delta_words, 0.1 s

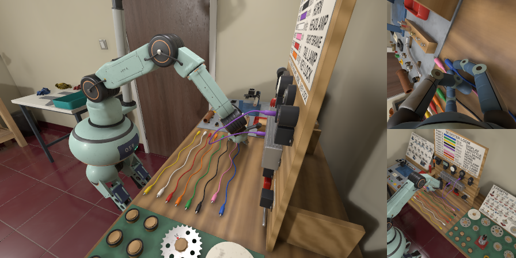R 222 467 746, 33 69 64, -32 72 -61, 23, tips 0 28 102, 8 8 145, -17 8 146. Base. Camera 1305, -2 48 88, 100 4 0

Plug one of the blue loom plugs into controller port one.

R down 3 away 1 tipaway 0 open 8t500500500i511508503m499504502 B500500500
